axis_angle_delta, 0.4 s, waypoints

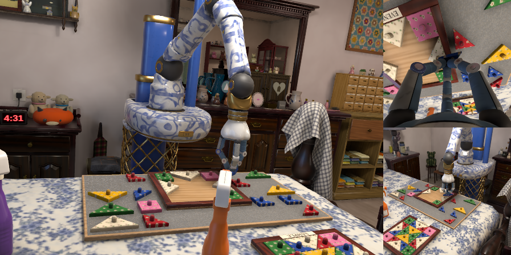R 488 100 83, 1 0 -100, 73 69 1, 3, tips 0 -11 145, 8 4 145, -8 5 145. Base. Camera 1343 -388 388, -91 36 -20, 35 93 10

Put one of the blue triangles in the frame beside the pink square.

position: -3.2 -4.5 -1.4; rotation: -0.43 0.87 -0.24 0.4; gripper: 0.0; thumb: 0.0 0.3 -0.2; index: -0.4 -0.3 -0.2; middle: 0.4 -0.2 -0.3
base: 0.0 0.0 0.0
